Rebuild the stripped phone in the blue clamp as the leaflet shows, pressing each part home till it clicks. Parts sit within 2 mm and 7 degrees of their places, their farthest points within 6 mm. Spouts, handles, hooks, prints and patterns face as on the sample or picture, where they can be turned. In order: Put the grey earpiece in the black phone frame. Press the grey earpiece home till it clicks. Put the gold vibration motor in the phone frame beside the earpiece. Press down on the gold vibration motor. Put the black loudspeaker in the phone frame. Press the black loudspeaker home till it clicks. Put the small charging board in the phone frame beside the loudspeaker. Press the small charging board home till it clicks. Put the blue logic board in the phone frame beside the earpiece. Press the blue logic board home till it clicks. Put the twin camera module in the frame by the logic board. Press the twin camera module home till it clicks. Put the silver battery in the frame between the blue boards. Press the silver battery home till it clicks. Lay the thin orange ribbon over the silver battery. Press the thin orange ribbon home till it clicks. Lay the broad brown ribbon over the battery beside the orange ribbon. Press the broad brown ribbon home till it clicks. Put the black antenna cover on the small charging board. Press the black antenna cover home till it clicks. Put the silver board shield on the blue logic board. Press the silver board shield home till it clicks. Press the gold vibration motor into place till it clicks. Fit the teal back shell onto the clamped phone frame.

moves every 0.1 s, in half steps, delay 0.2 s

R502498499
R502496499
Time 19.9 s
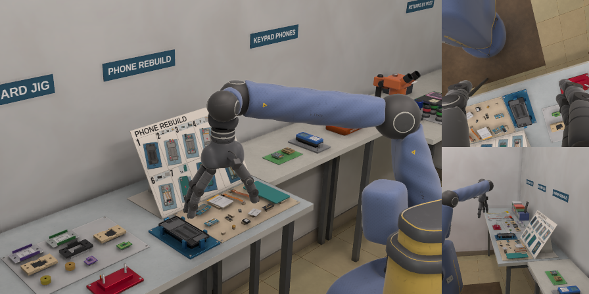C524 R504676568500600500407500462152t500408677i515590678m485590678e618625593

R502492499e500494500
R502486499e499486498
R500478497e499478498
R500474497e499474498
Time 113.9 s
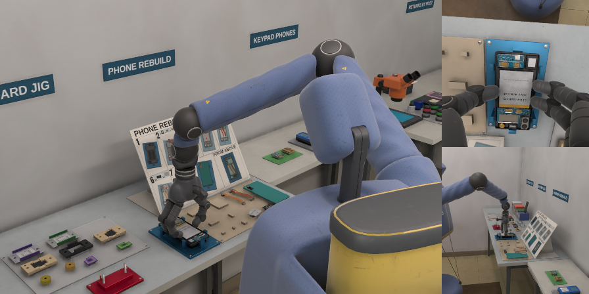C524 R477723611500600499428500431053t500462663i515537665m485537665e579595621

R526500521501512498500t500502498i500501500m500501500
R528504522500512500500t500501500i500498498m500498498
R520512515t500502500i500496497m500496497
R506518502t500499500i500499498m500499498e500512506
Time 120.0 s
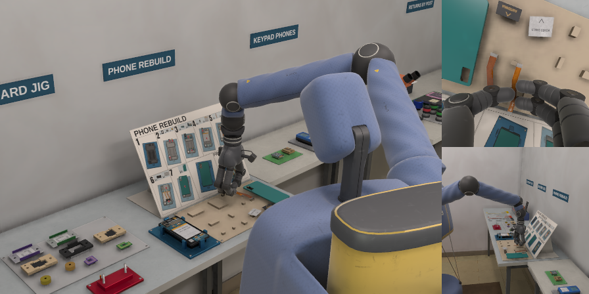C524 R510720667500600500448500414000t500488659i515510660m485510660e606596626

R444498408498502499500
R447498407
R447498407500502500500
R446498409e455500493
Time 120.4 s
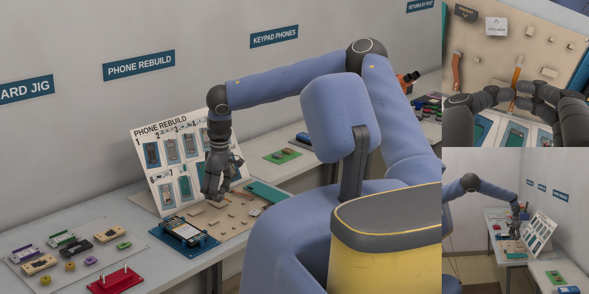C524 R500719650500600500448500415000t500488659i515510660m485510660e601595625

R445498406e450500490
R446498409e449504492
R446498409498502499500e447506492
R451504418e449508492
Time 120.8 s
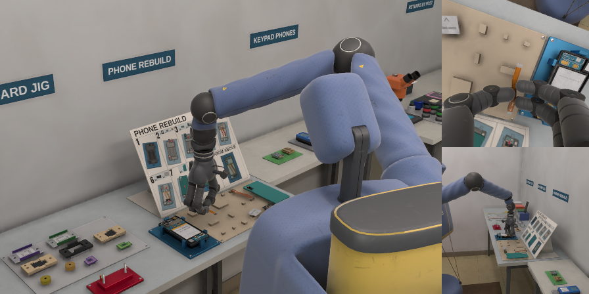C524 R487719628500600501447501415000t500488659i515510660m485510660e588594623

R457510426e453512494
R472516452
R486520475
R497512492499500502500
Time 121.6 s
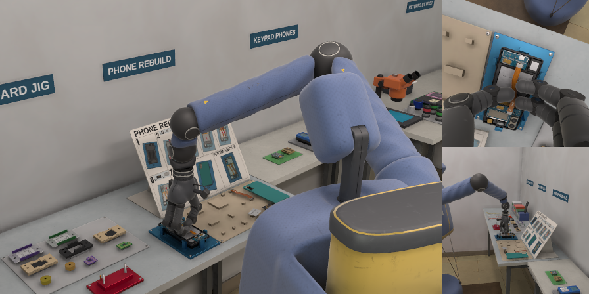C524 R476723610500600500446500416000t500488659i515510660m485510660e577597622

R498504499500502500500
R499506497
R501506498
Rt500500499i500501500m500500499
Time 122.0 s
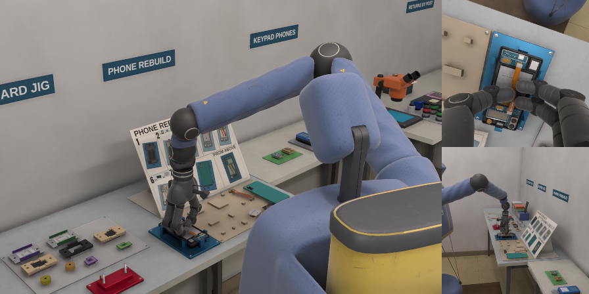C524 R476724610500600500446500416000t500488659i515510660m485510660e577598622

Rt500496499i500504500m500504500
Rt500494500i500507500m500507500
Rt500494501m500507501
hold
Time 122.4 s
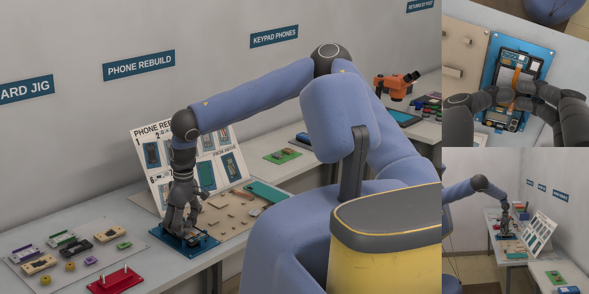C524 R476725610500600500445500416003t500486658i515512660m485512659e577598622

hold
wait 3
R498490499
R500482500503500497500
R505486509512496492500
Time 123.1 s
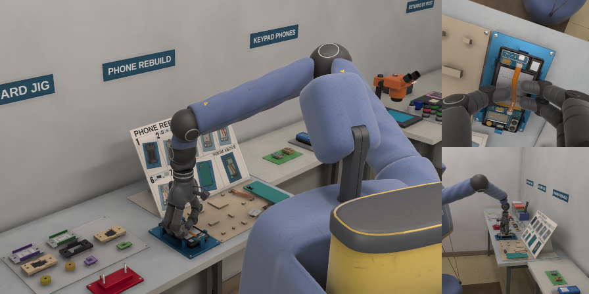C524 R476725610500600500445500416013t500481659i515517660m485517660e577598622

R511494515521494487500
R510502513520496489500
R506508507511498494500
R503506503505498498500
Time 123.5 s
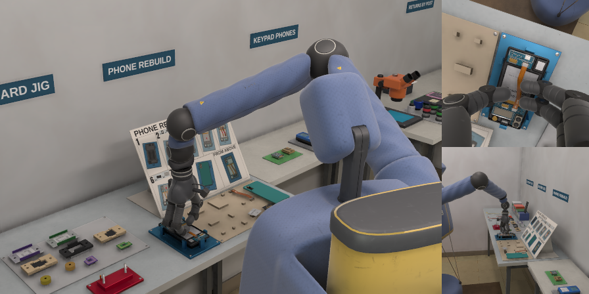C524 R478723612505600508448509415013t500481659i515517660m485517660e573594618

hold
Ri500501501
R499500497501500498500
hold
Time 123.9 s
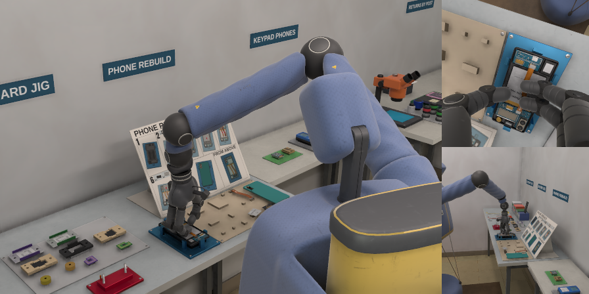C524 R479724614508599513449515415013t500481659i515517659m485517660e570593617

hold
R500506500
R501512498i500502501
R501516498
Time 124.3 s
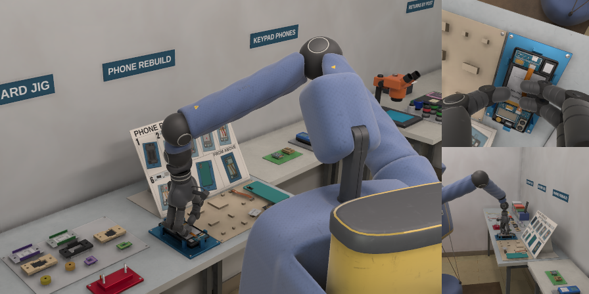C524 R479724614508599513449516415013t500481659i515517660m485517660e569593617

R500522500m500502502e492512503
R502524501i500504504
R502526501m500504505
R501526503i500506507m500505506
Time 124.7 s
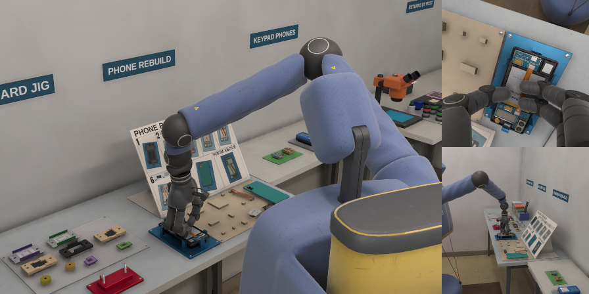C524 R478725613508599513449515415012t500481659i515515657m485515657e569593617

Rm500506507
Ri500508509m500507508
Ri500509509m500508508
R503524503i500510510m500508509
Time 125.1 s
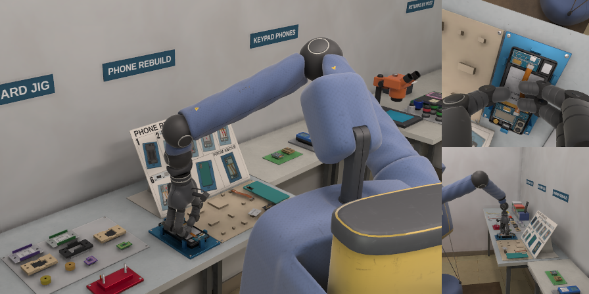C524 R478725613507599512450514415010t500481659i515514656m485514656e569594617

R503514503i500511510m500509509
R504502506m500509509
R511484515i500511508m500509508
R522468531501502498500t500498499i500512505m500510505
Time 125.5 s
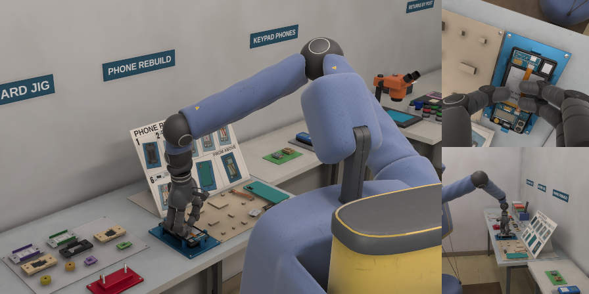C524 R478724613507599512450514415012t500481659i515515659m485516659e570594617

R536474554500500500500t500498500i500506501m500505501e548486509
R550486572499500502500t500498500i500497496m500498496e562494517
R556494581497500503500i500493494m500494494e566506523
R554496585497500503500e564510522
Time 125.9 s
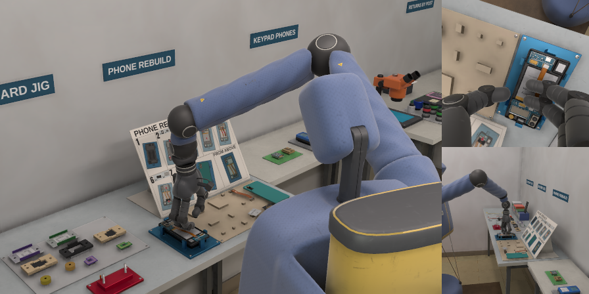C524 R483720621508599512449514415024t500480658i515527666m485526666e576591618

R553498582497500501500e559512520
R555496583497500501500e557514519
R553496582497500503500e554512516
R555498583497500503500
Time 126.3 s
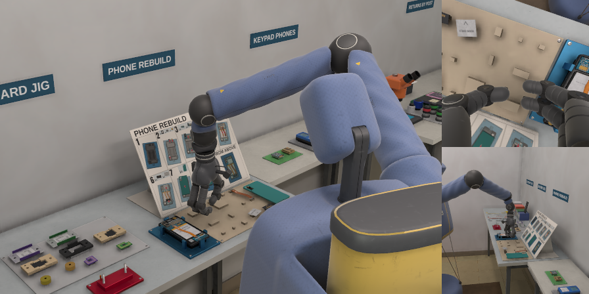C524 R495720640506599509449511414019t500479659i515521661m485520660e591592622

R556498585497500501500
R555498583497500501500
R555498583497498501500e537514509
R554500580499500502500e531512508
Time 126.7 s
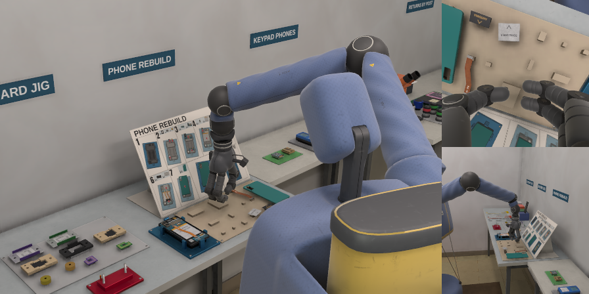C524 R508719658504600505449507414019t500479659i515520660m485520660e603594625

R544516567499500502500e521522511
R531532547
R516536524500500500500
R506524507
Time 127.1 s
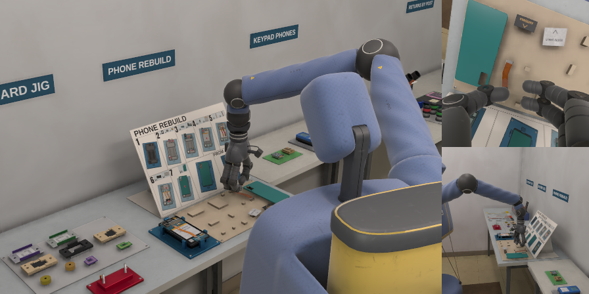C524 R519721676502600503450504414019t500479659i515520660m485520660e610597627

R501512498
hold
hold
hold
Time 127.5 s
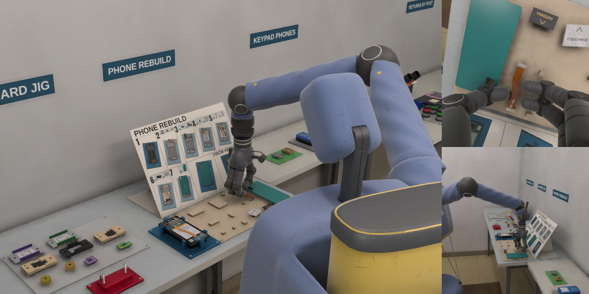C524 R522727679502600502450503414019t500479659i515520660m485520660e611601629

R498502499
R498506499
R499508497
R499506497e503522510
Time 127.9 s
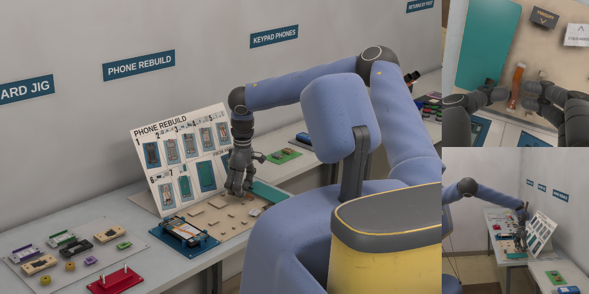C524 R521728679502600503450503414019t500479659i515520660m485520660e611601629

R499502497
hold
hold
Rt500503500i500495500m500495500
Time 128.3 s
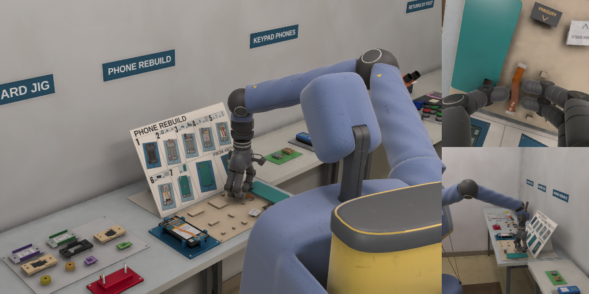C524 R521730679502600503450503414019t500479659i515520660m485520660e611604630

hold
Rt500503500i500495500m500495500
Rt500504500i500495500m500495500
Rt500504500i500495500m500495500
Rt500504500i500495500m500495500
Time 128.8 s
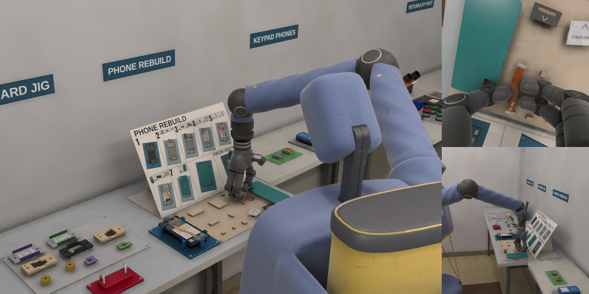C524 R521730679502600503450503414011t500482659i515516660m485515660e611604630

Rt500504500i500495500m500495500
Rt500500499i500498500m500498500
Rt500502498i500498499m500498499
hold
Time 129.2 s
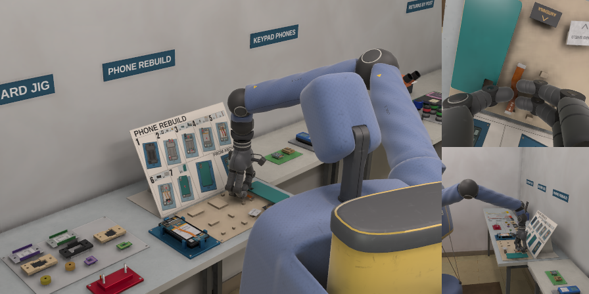C524 R521730679502600503450503414002t500486659i515510661m485510661e611604630

Rt500503499i500498499m500498499
hold
hold
R499484497
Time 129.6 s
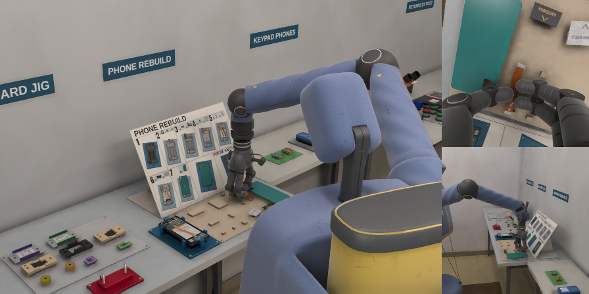C524 R521730679502600503450503414002t500486659i515510660m485510660e611604630

R496468494
R488450478
R474442457
R458458433
